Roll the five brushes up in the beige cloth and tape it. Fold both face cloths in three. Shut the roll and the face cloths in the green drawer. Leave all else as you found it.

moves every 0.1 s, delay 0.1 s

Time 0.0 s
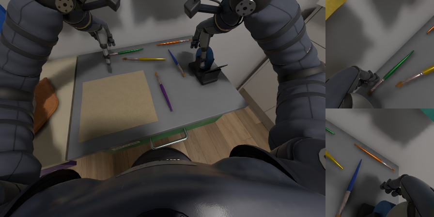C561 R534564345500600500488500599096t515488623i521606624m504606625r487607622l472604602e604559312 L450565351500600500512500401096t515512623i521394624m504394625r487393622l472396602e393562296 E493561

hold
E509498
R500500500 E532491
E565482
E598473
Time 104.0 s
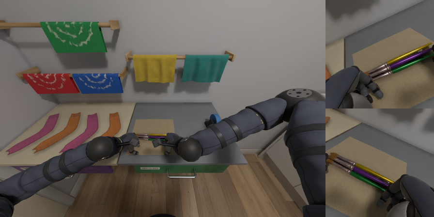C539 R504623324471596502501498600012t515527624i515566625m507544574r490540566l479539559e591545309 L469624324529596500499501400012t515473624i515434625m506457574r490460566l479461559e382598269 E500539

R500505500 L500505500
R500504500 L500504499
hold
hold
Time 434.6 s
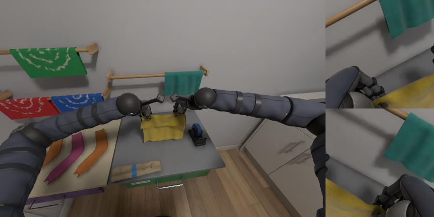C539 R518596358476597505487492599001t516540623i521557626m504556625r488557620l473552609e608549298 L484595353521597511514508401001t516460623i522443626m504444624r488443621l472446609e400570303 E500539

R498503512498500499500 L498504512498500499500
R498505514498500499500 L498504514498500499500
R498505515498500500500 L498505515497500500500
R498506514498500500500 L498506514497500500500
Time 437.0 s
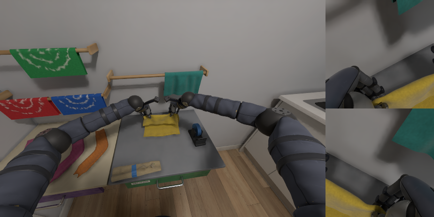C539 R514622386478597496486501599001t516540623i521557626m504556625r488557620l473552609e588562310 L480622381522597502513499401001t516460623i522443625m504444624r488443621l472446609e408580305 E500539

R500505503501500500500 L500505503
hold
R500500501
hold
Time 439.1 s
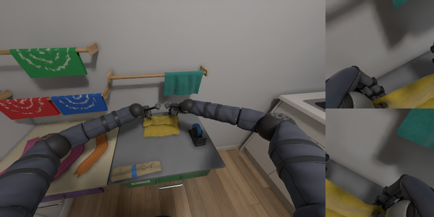C539 R514626387476596512487484598001t516540623i521557626m504556625r488557620l473552609e592568307 L479626382520596519513516402001t516459623i522443626m504444624r488443621l472446609e406585302 E500539

R500508496512500502500 L501508497512500501500
R501508496512500502500 L501508496512500502500
R501508496512500502500 L501508496511500502500
R500509496511500502500 L500508496511500501500
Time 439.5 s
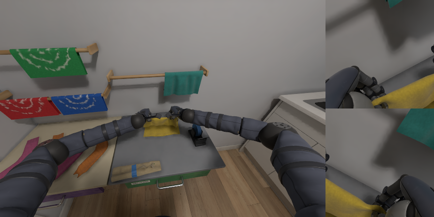C539 R514630386473592529487466593001t516541623i521557626m504556625r488557620l473552609e596578303 L480630381518592536512534407001t516459623i522443626m504444624r488443621l472446609e405590298 E500539

R501508495511500501500 L500508495512500501500
R501508494511500501500 L501509493511500501500
R501508493511500502500 L502508492510500501500e500511493
R501508492510500502500 L501508492509499502500
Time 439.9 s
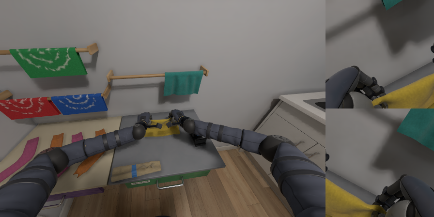C539 R515633384471585544488451587001t516541623i521557626m504556625r488557620l473552609e598588297 L480633379516585550512549413001t516459623i522442626m504444625r488443621l472446609e404596294 E500539

R501507492508500501500 L501507493508499502500
R501505495506500501500 L501505494506500501500i498514495
R501503497504500501500 L501503496504501500500
R500501498502500500500 L500502498
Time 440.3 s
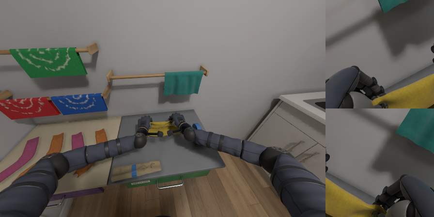C539 R515635382470579553489442581001t516541623i521558626m504556625r488557620l473552609e598595293 L480635377514579559511558419001t516459623i522442626m504444625r488443621l472446609e404600292 E500539

hold
hold
R500500500
hold
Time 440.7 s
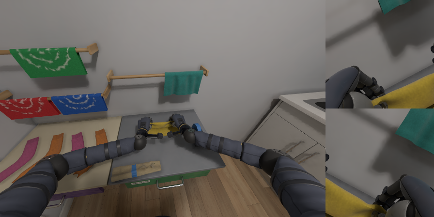C539 R515636382470579553489441580001t516541623i521558626m504556625r488557620l473552609e598595293 L480636377515579560511559420001t516459623i522442626m504444625r488443621l472446609e404600292 E500539

hold
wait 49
R500501498501500500500 L500501498501500500500
R501502497 L500502496
R501504494502500501500e503503496 L501504494502500501500
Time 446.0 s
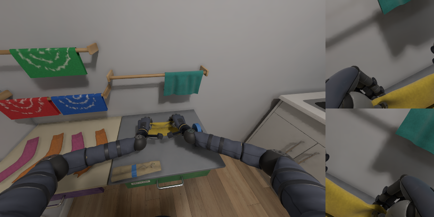C539 R515636381470579554489441580001t516541623i521558626m504556625r488557620l473552609e599596292 L480636376515579560511559420001t516459623i522442626m504444625r488443621l472446609e404600291 E500539

R501505492503500501500 L501505493503499501500
R501506491503500500500 L502506492504499500500
R501506492503500500500 L502505491504500500500
R501506492503500501500 L501506491
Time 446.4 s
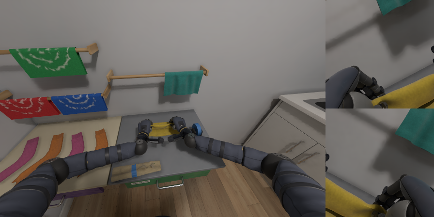C539 R515638378469576557489437577001t516541623i521558626m504556625r488557620l473552609e599598289 L481638373514575564511563423001t516459623i522442626m504444625r488443621l472446609e404603289 E500539

R501506491503500501500 L500505492502500501500
R502505491502500500500 L501506491502500501500
R502505491502500500500 L502506491502500500500
R501506492502500500500 L502505492502500500500
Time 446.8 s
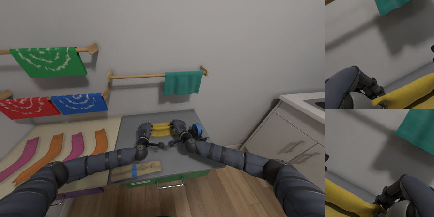C539 R516641374469574560490435575001t517541623i521558626m504556625r488557620l473552609e601602286 L481640369513574566510565425001t516459623i522442626m504444625r488443621l472446609e404605287 E500539

R501506492 L501505492e499502498
R501504494501500500500 L500504493501500500500e499500499
R500502496 L500503496501500500500
R500501498
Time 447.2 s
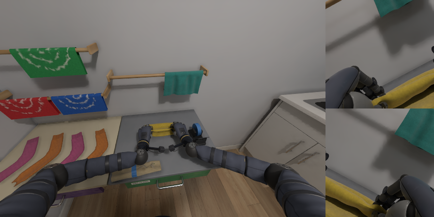C539 R517642372469573561490433574001t517541623i521558626m504556625r488557620l473552609e601603284 L482642366513572568510567426001t516459623i522442626m504444625r488443621l472446609e404606286 E500539

hold
hold
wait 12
R500500498 L500500498
R500501497 L500501497
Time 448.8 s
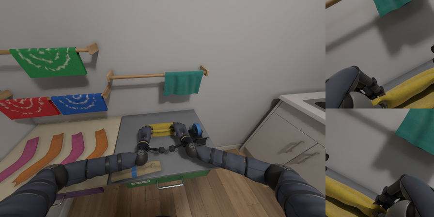C539 R517643371469573561490433574001t517541623i521558626m504556625r488557620l473552609e601604284 L482643366513572568510567426001t516459623i522442626m504444625r488443621l472446609e404606286 E500539

R500503495 L501502495
R501503494 L501503494
R501503493 L501504493
R501503494 L501504493
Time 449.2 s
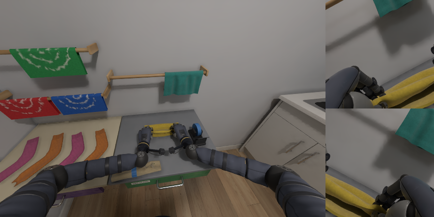C539 R517644369469573561490433574001t517541623i521558626m504556625r488557620l473552609e602604282 L482643364513572568510567426001t516459623i522442626m504444625r488443621l472446609e404607285 E500539

R501503495 L501503494
R501502496
L500500498
L500500499
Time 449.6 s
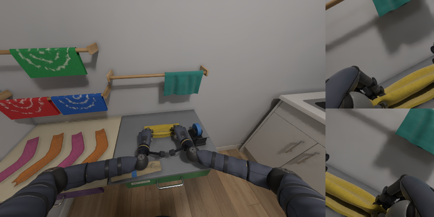C539 R517645367469573561490433574001t517541623i521558626m504556625r488557620l473552609e602605281 L482645362513572568510567426001t516459623i522442626m504444625r488443621l472446609e404608284 E500539

hold
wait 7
Rt500513495i499489496m500497498r500501501l499502501 Lt501488495i499511496m500502499r499499500l500498501
Rt499500499i499498498m500503499r500505501l499507501 Lt500500499i499502498m500497500r499495501l499492501
Rt499490501i500505499m500507500r500508501l500512500 Lt499510501i499495499m500493500r499492501l500491500
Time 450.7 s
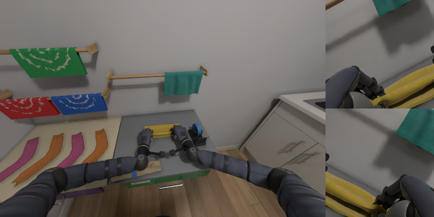C539 R517645367469573561490433574002t516541623i521558626m504558625r488558621l472555610e602605281 L482645362513572568510567426002t516459623i522442626m504442625r487442621l472443610e404608284 E500539

Rt499488501i500506499m500508500l500510500 Lt499512501i499493499m500493500l499490500
Rt499488502i500507500 Lt499512502i500493500m500494501r500496500l500493500
Rt499494501i500503500m500502500l500504500 Lt500506501i500497501m500498501
Rt499495501
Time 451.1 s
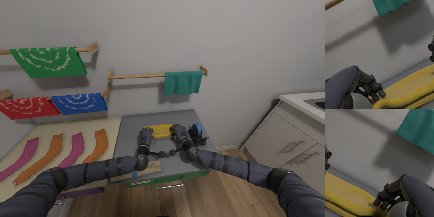C539 R517645367469573561490433574019t515531624i521565625m504565625r488565622l472565610e602605281 L482644362513572568510567426020t515470624i521435625m504435625r487435622l472433610e404608284 E500539

Li500501500
R500500500 L500500500t500503501
R500499499t499495501 L500499499
R501499499 L501498499t500504501
R501498498 L501498498
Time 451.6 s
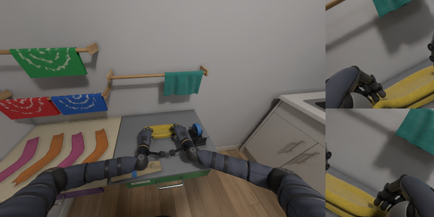C539 R517644367469573561490433574021t515529624i521565625m504565625r488565622l473567609e603605281 L482644362513572568510567426020t515471625i521436625m504435626r487435622l472433609e404608284 E500539

R501497496 L501497496
R500496494499500500500t500497500e504495501 L500496495499500500500t500502500
R500495493 L501495493498500500500
R501494493499500500500t500499500 L501494493t500499500
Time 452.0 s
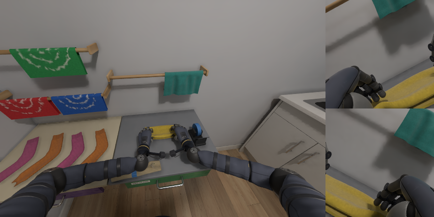C539 R517643365469573561490434574024t515526625i521565625m504565625r488565622l473567609e604603281 L483643360514573567510566426023t515473625i521436625m504435626r487435622l472433609e403608283 E500539

R502494492498500500500t500502500 L501494492498500500500t500498500
R502492492498500500500t500503500 L501492492498500499500
R501488493497500499500 L502488493497500499500
R502484494496500499500 L502484494496500500500e497493506
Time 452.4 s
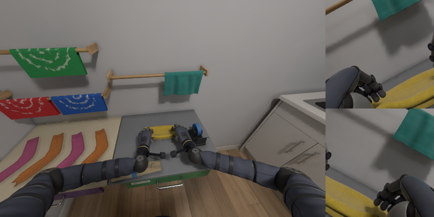C539 R518640361469575559490436576022t515528625i521565625m504565625r488565622l473567609e607601280 L483640357514575565511564424021t515472625i521436625m504435626r487435622l472433610e402607283 E500539

R503480495495500499500 L503480494496500500500e498491508
R504478495495500499500 L504478494495500499500e499492507
R505475496495500500500 L505475496495500499500e501492508
R507474497495500500500 L507473498496500500500e503491511
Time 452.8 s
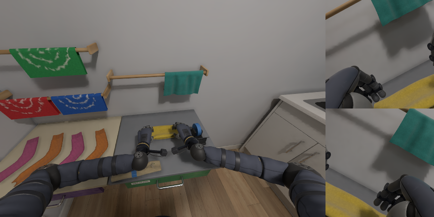C539 R519631359470579553489442581021t515529625i521565625m504565625r488565622l473567609e611594282 L485631354515579559511558419021t515472625i521436625m504435626r487435622l472433610e401603286 E500539

R509470500496500499500 L510470501496500500500e507490514
R511467503497499499500 L512468503497500499500e510490516
R513465505498499500500 L512465505497500499500e512489517
R514465506498500500500 L513465505497500500500e514488518
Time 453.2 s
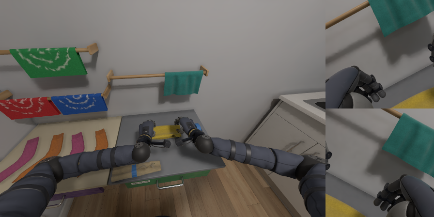C539 R524618359470582549488446584021t515529625i521565625m504565625r488565622l473567609e616583283 L489618354515582555512554417021t515472625i521436625m504435626r487435622l472433610e405599293 E500539

R513465505497500499500 L513465505498500500500e515487518
R512468505497500499500 L513468505498500500500e515487517
R509475504 L510475504
R506483502499500500500 L506483503499500500500
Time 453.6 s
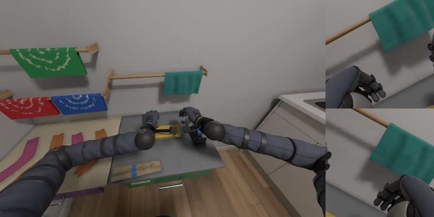C539 R529604361471584546488449585021t515529625i521565625m504565625r488565622l473567609e620574283 L494604356516584552512551415021t515472625i521436625m504435626r487435622l472433610e412594300 E500539

R503491501 L503491501
R501496501
hold
hold
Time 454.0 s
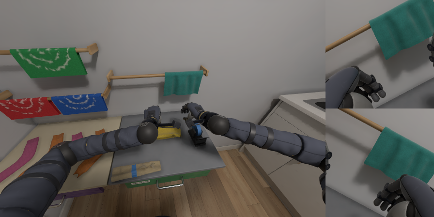C539 R530601362471584545488450586021t515529625i521565625m504565625r488565622l473567609e620572283 L496600357516584551512550414021t515472625i521436625m504435626r487435622l472433610e413593301 E500539

R503496502t500498500i500503500m500503500r500503500l500503500 L502496503t500501500i500498500m500498500r500498500l500498500
R506492505t500489500i500511500m500511500r500510500l500511500 L506491506t500510500i500490500m500490500r500490500l500490500
R511485510t500488500i500512500m500512500r500510500l500512500 L511485510t500512500i500488500m500488500r500490500l500488500
R515480514r500509500 L515480514r500491500
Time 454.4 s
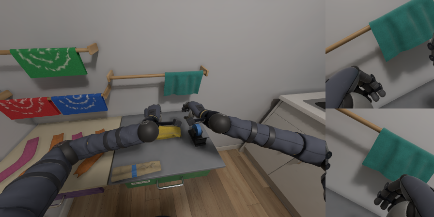C539 R532598363471584545488450586034t515523625i521572625m504572625r488571622l473574610e622570283 L498598359516584551512550414032t515477625i521430625m504429626r487429622l472427610e416592303 E500539

R518475517 L517475517e520483516
R519474518e506480497 L519473517
R520473518 L519472518
R519472518 L519472518
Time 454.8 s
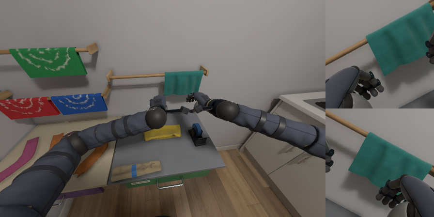C539 R540587371471584545488450586046t515517625i521577625m504577625r487578622l473580609e624562281 L505587366515584551512550414045t515483625i521423625m504423626r487422622l472421610e425584310 E500539

R518473519 L519473518
R518474519 L518474519
R515477520 L514477521
R511480521 L510480521
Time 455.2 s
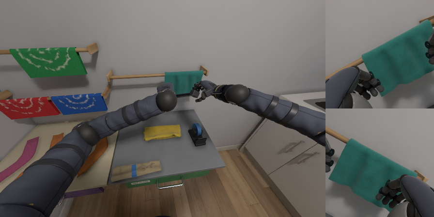C539 R548576379471584545488450586046t515516625i521577625m504577625r487578622l473580609e624556282 L513575374515585551512550414045t515484625i521423625m504423626r487422622l472421610e435577314 E500539

R507483523 L507483522
R504485523 L505485523e509485504
R503486522 L503487522
R503488520 L502488520
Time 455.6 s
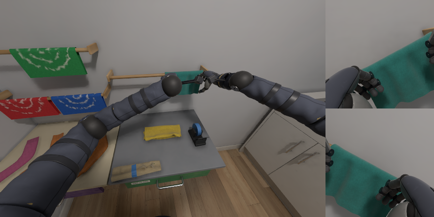C539 R551569388471584545488450586046t515516625i521577625m504577625r487578622l473580609e621554285 L516569383515585551512550414045t515484625i521423625m504423626r487422622l472421610e439572315 E500539

R501491517e491492510 L502490516
R500493513 L500493513
R499495510 L499495510
R499497507 L499497508
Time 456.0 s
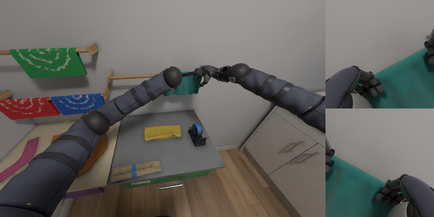C539 R552565396471585545488450586046t515516625i521577625m504577625r487578622l473580609e616551290 L517565391515585551512550414045t515484625i521423625m504423626r487422622l472421610e443568316 E500539

R499498506 L499498505
R500498504 L499499504
R500498503 L499499503
R500499503 L500499502
